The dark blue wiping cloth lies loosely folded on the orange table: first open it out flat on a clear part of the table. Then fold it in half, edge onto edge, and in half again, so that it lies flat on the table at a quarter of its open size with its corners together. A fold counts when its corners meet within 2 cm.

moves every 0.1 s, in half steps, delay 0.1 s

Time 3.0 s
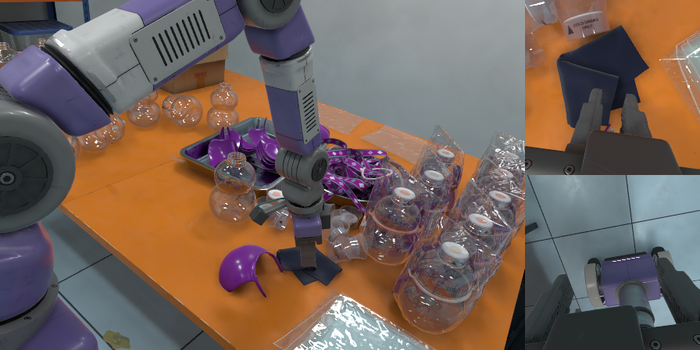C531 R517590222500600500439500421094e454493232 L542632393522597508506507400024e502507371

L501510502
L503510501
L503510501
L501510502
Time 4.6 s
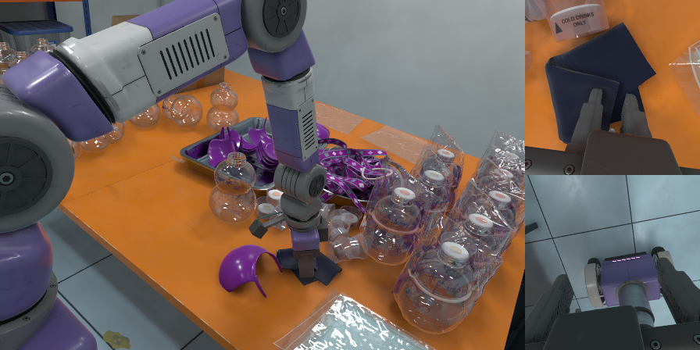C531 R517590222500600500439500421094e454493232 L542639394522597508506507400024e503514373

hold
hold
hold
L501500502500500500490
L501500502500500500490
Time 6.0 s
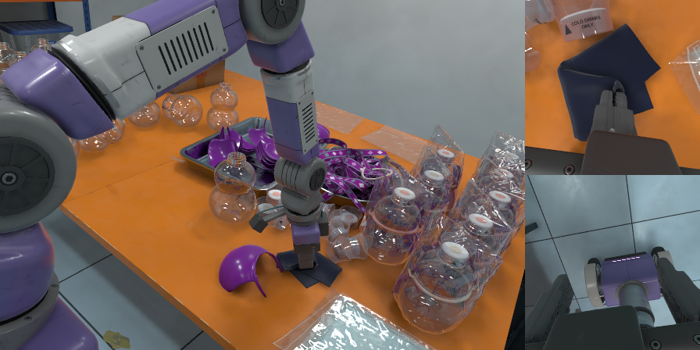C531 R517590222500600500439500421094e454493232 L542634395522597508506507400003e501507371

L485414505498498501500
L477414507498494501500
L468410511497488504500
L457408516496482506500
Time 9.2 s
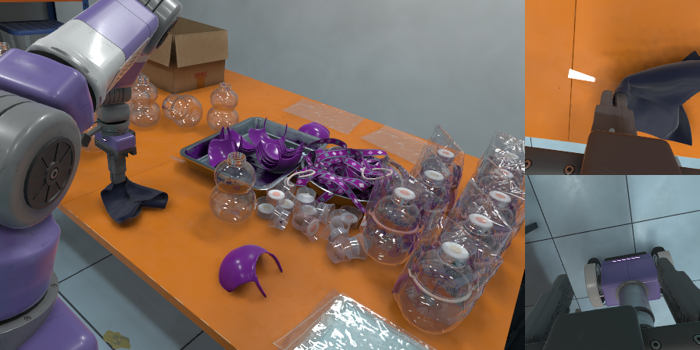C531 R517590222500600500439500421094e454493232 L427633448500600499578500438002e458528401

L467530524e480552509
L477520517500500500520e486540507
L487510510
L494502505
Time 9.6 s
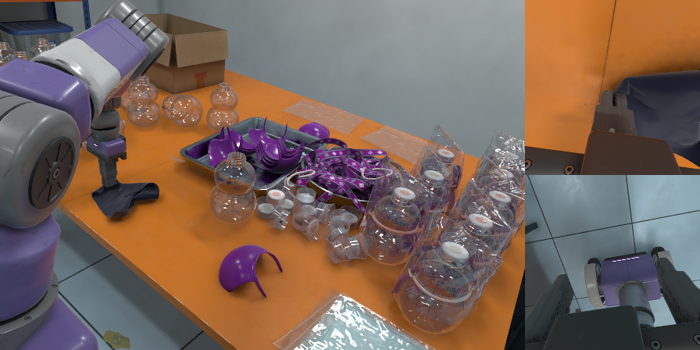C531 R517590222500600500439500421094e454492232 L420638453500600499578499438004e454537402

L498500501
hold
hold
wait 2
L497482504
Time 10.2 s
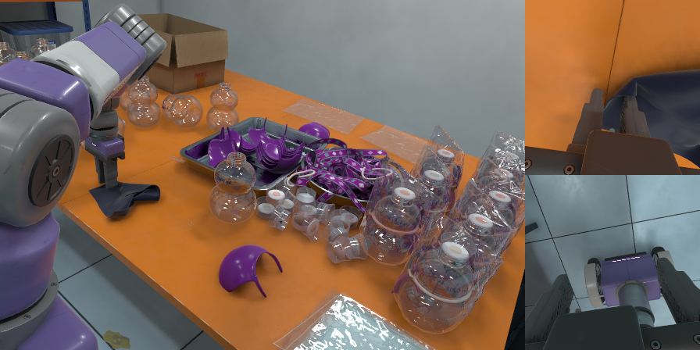C531 R517590222500600500439500421094e454493232 L420638454500600499578499438022e454537402

L495466504
L495460498502510499500
L498466490500524500500e512468492
L505476482500542500500e517474494
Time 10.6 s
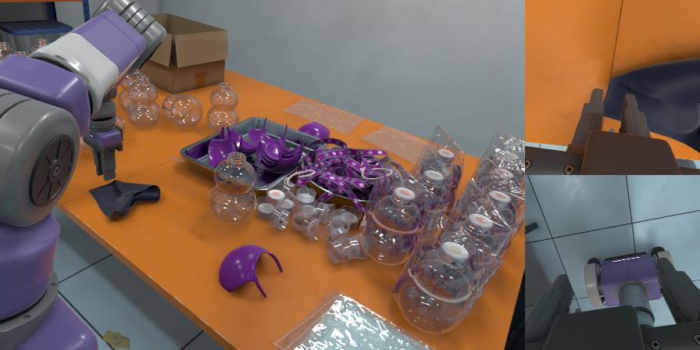C531 R517590222500600500439500421094e454493232 L419631453500600500573500431022e455531401

L510488473500558500500e522476494
L510492469500564500500e523476493
L512496468500566500500e518474492
L510496469500566500500e514478493
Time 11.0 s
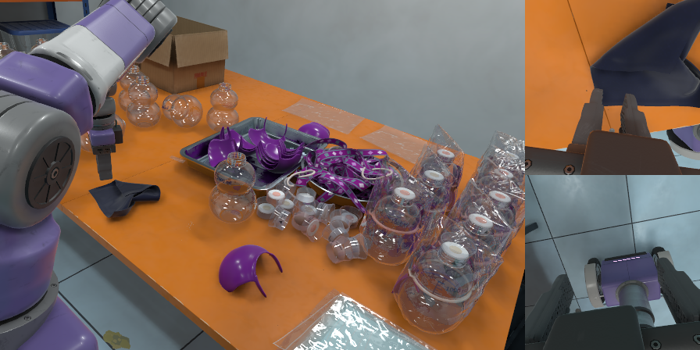C531 R517590222500600500439500421094e454493232 L421629447500600500534500406022e459526400

L512496468500566500500e518478492
L512494468500566500500e511472490
L512496468500566500500e502468490
L512496468500566500500e499468489
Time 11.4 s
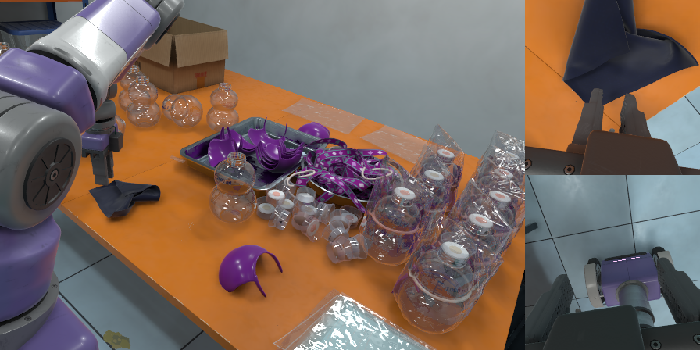C531 R517590222500600500439500421094e454493232 L424628439500600500478500402022e461520398

L510496469500564500500e498470490
L509496472500558500500e491470491
L507496477500546500500e469464490
L505498487500530500500e461470492
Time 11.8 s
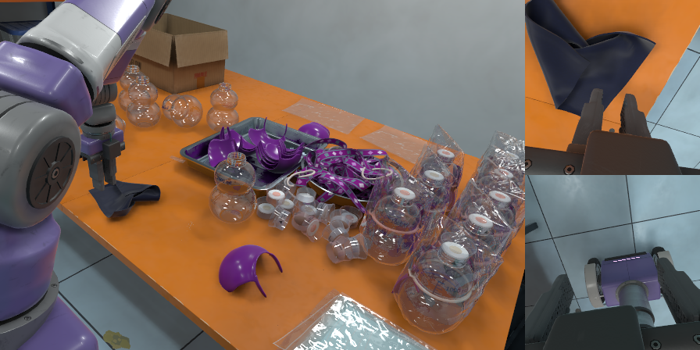C531 R517590222500600500439500421094e454493232 L426627433500600500443500418022e458512396

L502498495500516500500e475482494
hold
L502500499
L500500500500500500500
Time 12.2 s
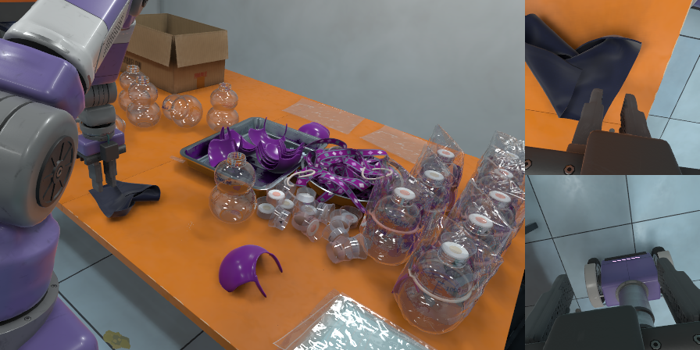C531 R517590222500600500439500421094e454493232 L426627433500600500439500421022e455510395

L500500500
L501500502
L506504513500504500500
L512510525500508500500
L519516542500514500500
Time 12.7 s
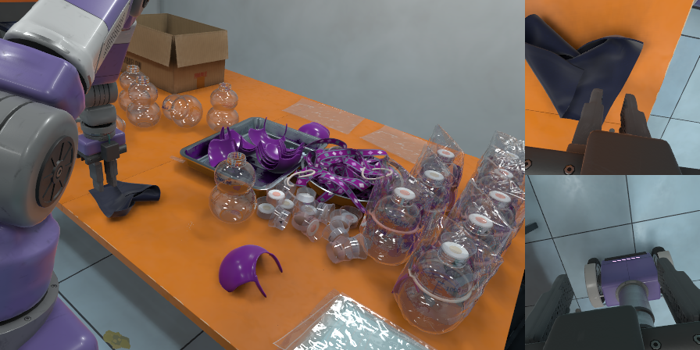C531 R517590222500600500439500421094e454493232 L427627435500600500437500422022e456512396

L524518551500516500500
L520516543500514500500
L514510529500510500500
L507506514
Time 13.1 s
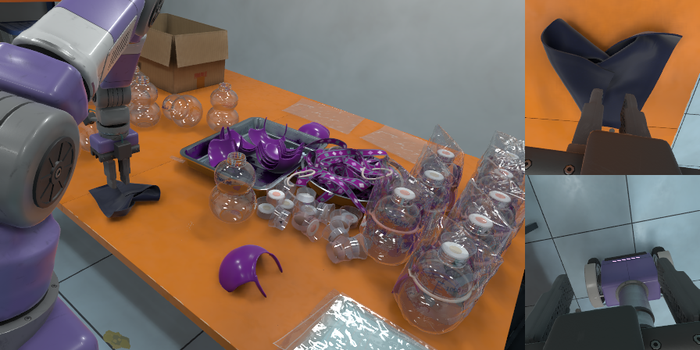C531 R517590222500600500439500421094e454493232 L432631445500600500429500430022e457519398

L503502505
hold
hold
L501514502
L501530502
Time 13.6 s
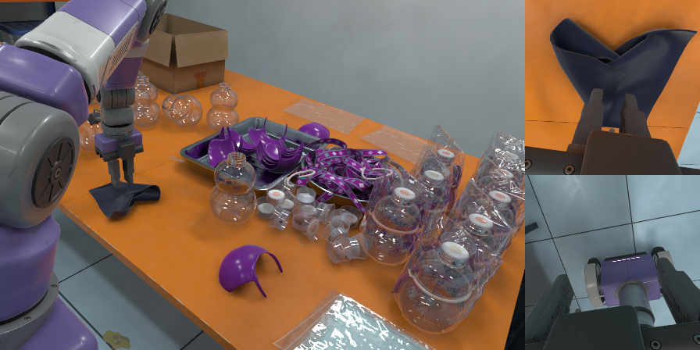C531 R517590222500600500439500421094e454493232 L432631445500600500428500430022e457520399

L501534502
L499528503
L499522503
L500516500500500500478
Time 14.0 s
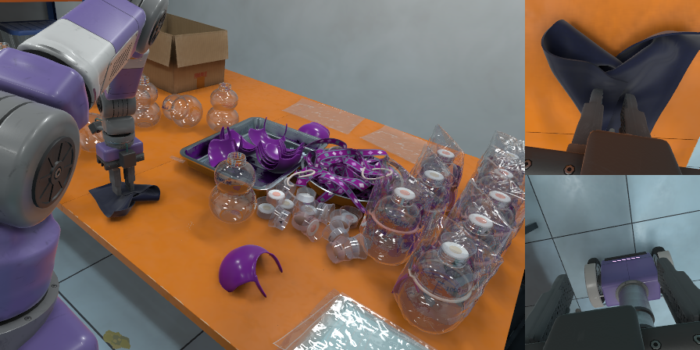C531 R517590222500600500439500421094e454493232 L432638446500600500428500430022e456526400

L505510502
L510504507
L509500509
L508500507
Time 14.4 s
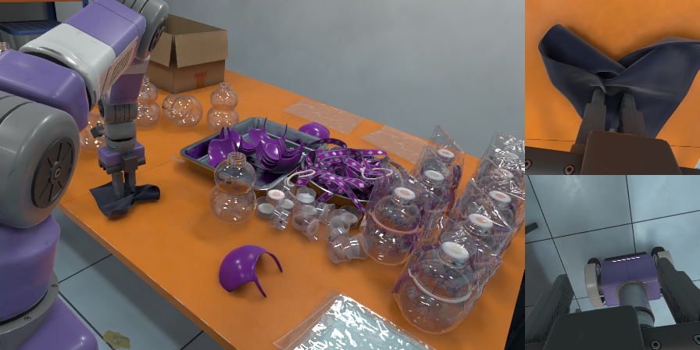C531 R517590222500600500439500421094e454493232 L434640447500600500428500430003e456527400

L504500505
hold
hold
hold
L502486504502494499500
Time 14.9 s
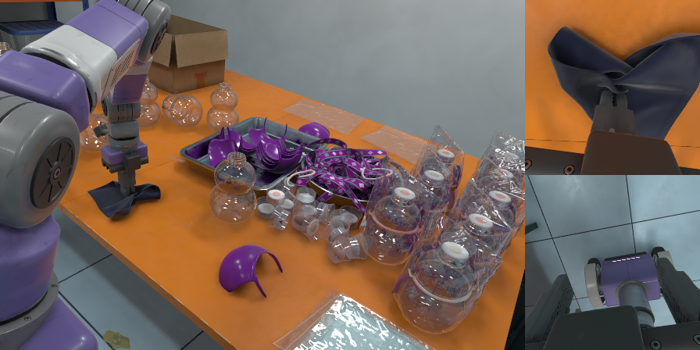C531 R517590222500600500439500421094e454493232 L434640448500600500428500430003e457527401

L503470505502486499500
L502462510500476500500
L503464512500468500500
L504472514500466500500
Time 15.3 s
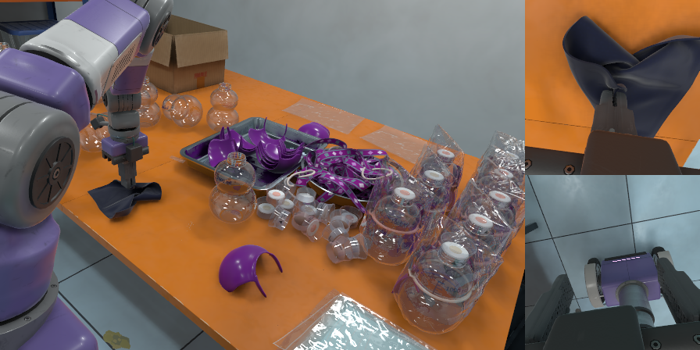C531 R517590222500600500439500421094e454493232 L435632450500600501444501417003e459523399

L504478514499466498500
L505482515499466498500
L505486515500466500500
L504490514498466501500
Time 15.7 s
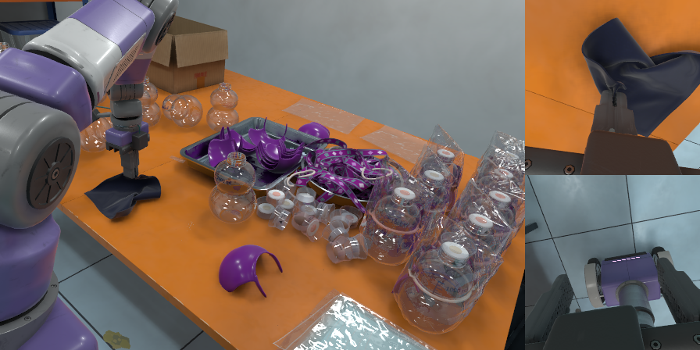C531 R517590222500600500439500421094e454493232 L436628453500600500467501406003e460523399

L504492514500466500500
L504496514500466500500
L506498513500466500500
L504502514500466500500
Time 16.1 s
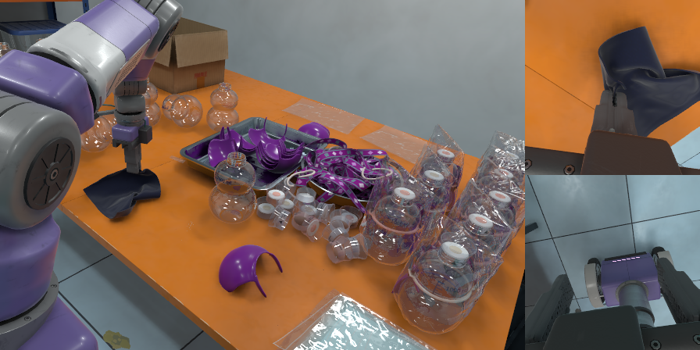C531 R517590222500600500439500421094e454493232 L437627456500600500489500401003e462526399

L504506514500466500500
L504510514500466500500
L504512514500466500500
L504514514500466500500
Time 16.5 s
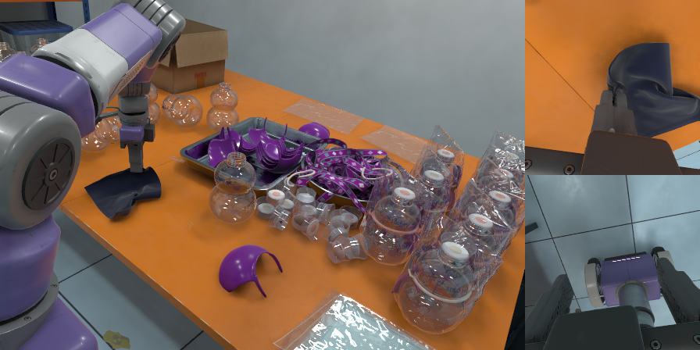C531 R517590222500600500439500421094e454493232 L438630459500600500519500402003e462530400

L504516514500464500500
L505520515502464499500
L504524514500466500500
L504524514500468500500
